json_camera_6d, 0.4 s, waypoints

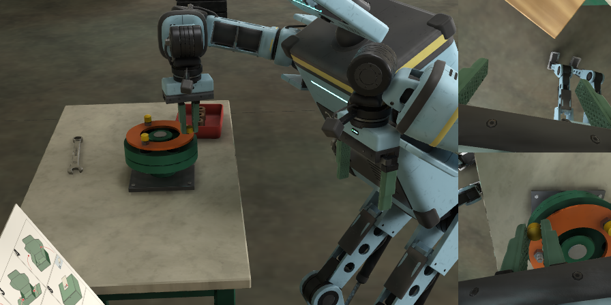R -93 -59 1617, 1 90 44, -96 13 -24, 17. L 226 57 1164, 1 90 44, -43 -39 82, 110. Base. Camera 817, -2 -90 -44
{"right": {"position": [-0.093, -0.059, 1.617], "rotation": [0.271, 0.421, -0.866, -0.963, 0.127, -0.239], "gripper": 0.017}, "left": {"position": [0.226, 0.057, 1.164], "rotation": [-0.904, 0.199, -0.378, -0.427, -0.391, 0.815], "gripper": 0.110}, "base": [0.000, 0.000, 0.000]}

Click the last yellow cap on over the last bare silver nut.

{"right": {"position": [-0.105, -0.091, 1.669], "rotation": [0.262, 0.425, -0.866, -0.965, 0.131, -0.228], "gripper": 0.000}, "left": {"position": [0.226, 0.057, 1.164], "rotation": [-0.904, 0.199, -0.378, -0.427, -0.391, 0.815], "gripper": 0.110}, "base": [0.000, 0.000, 0.000]}
